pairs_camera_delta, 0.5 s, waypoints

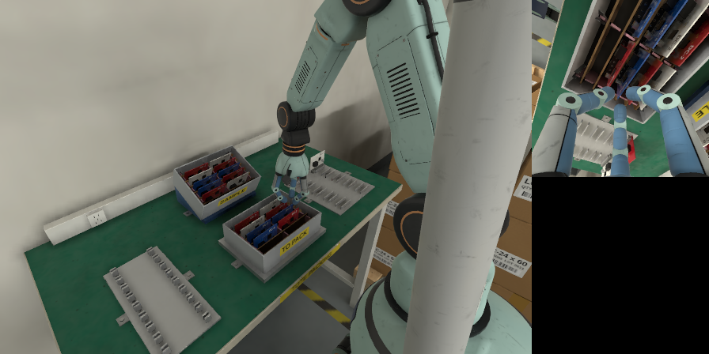R 72 60 848, -1 85 53, -71 -38 59, 19, tips 0 -17 146, 15 9 146, -15 9 146. Base. Camera 627, -1 -84 -54

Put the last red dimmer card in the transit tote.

position x=+33 y=-107 z=+169 rotation rx=+1.0 ry=+1.7 rz=-0.2 grip=+1 thumb thumb_x=+0 thumb_y=+0 thumb_z=+1 index index_x=-1 index_y=+0 index_z=+0 middle middle_x=+1 middle_y=+0 middle_z=+0 | base forward=+0 left=+0 turn_left=+0.0
